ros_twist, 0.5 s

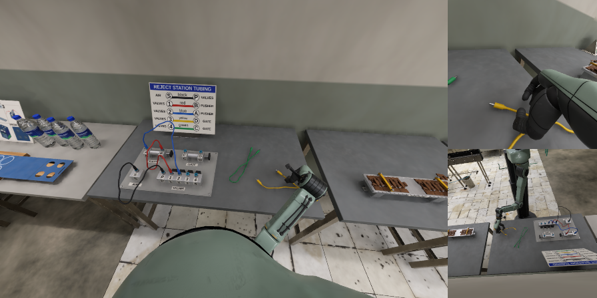R 429 -477 39, 37 15 -92, 37 -93 0, 10, tips 22 35 129, 24 78 130, 8 52 89, -14 48 80. Base. Head -15 48. Camera 107 -21 737, 65 -17 -74, -26 -97 0

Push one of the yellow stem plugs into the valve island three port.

twist: {linear: {x: 0.016, y: 0.009, z: -0.013}, angular: {x: 0.00, y: 0.01, z: 0.05}}
gripper: {position: 0.011}
thumb: {thumb_x: 0.000, thumb_y: 0.000, thumb_z: 0.000}
index: {index_x: 0.000, index_y: 0.000, index_z: 0.000}
middle: {middle_x: 0.000, middle_y: 0.000, middle_z: 0.000}
ring: {ring_x: 0.000, ring_y: 0.000, ring_z: 0.000}
cmd_vel: {linear: {x: 0.000, y: 0.000}, angular: {z: 0.000}}
head: {pan: 0.00, tilt: 0.00}
